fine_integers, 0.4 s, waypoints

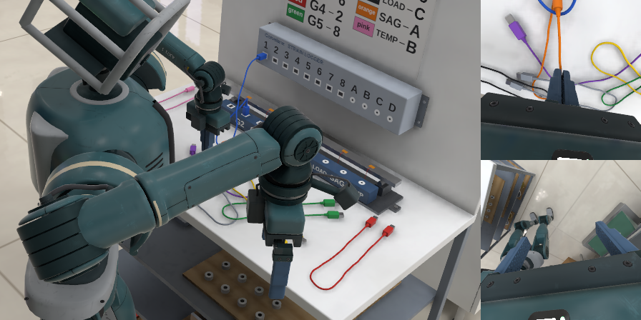R 312 -366 412, 0 0 -100, 0 -100 0, 110. L 246 414 80, 4 3 -100, 70 -71 1, 2. Base. Camera 171 -1109 1090, 9 82 -56, 100 -5 8
31166,-36578,41171,31412,17,3,11000,24554,41422,7975,-28944,-11930,-694,216,0,0,0

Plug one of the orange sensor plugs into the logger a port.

31176,-36598,41166,31413,18,4,11000,25282,39976,12212,-29457,-10641,-724,0,16,15,-6
